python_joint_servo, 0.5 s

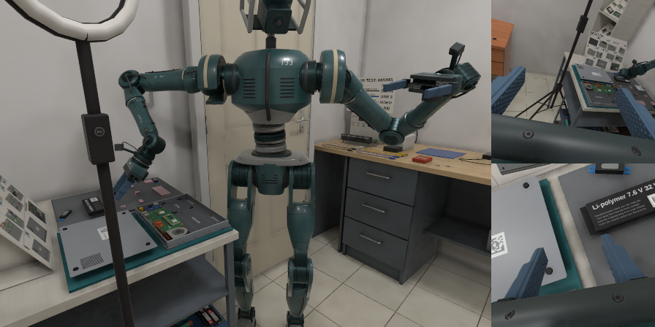R joints 36 92 -88 126 9 -67 -57, 302 -499 891, 40 -53 -75, -78 -63 3, 66. L joints -21 44 61 117 132 -86 139, 307 372 1216, 51 -85 -15, -84 -53 11, 110. Torso joints 483. Base. Camera 1094 90 1234, -95 -17 -27, -17 99 -2
right.servo_j([0.635, 1.602, -1.535, 2.195, 0.164, -1.162, -0.998])
right.gripper.move(0.066)
left.servo_j([-0.363, 0.773, 1.062, 2.042, 2.300, -1.506, 2.425])
left.gripper.move(0.110)
torso.move(0.483)
base.move(0.000, 0.000, 0.000)

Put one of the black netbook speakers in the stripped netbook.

right.servo_j([0.663, 1.633, -1.440, 1.824, 0.503, -0.883, -1.176])
